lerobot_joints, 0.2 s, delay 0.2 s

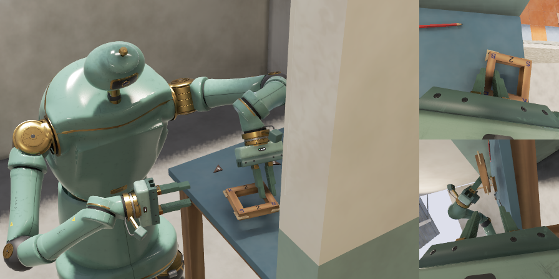R joints 78 27 -36 112 -102 50 53, 625 17 871, 22 98 0, -1 0 -100, 44. L joints 139 41 -86 94 -126 95 13, 735 185 879, 55 -13 -82, -23 -97 0, 17. Torso joints 11. Camera 1627 -477 1759, -73 41 -55, 51 86 -3
{"right_j1.pos": 77.7, "right_j2.pos": 26.8, "right_j3.pos": -35.6, "right_j4.pos": 112.3, "right_j5.pos": -101.6, "right_j6.pos": 49.8, "right_j7.pos": 52.6, "right_grip.pos": 40, "left_j1.pos": 139.4, "left_j2.pos": 40.9, "left_j3.pos": -85.8, "left_j4.pos": 93.8, "left_j5.pos": -125.7, "left_j6.pos": 94.7, "left_j7.pos": 13.2, "left_grip.pos": 15, "t1.pos": 11.4}

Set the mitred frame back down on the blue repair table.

{"right_j1.pos": 77.7, "right_j2.pos": 26.8, "right_j3.pos": -35.6, "right_j4.pos": 112.4, "right_j5.pos": -101.5, "right_j6.pos": 49.8, "right_j7.pos": 52.6, "right_grip.pos": 40, "left_j1.pos": 138.1, "left_j2.pos": 39.1, "left_j3.pos": -85.9, "left_j4.pos": 86.8, "left_j5.pos": -125.1, "left_j6.pos": 92.4, "left_j7.pos": 8.9, "left_grip.pos": 8, "t1.pos": 11.4}
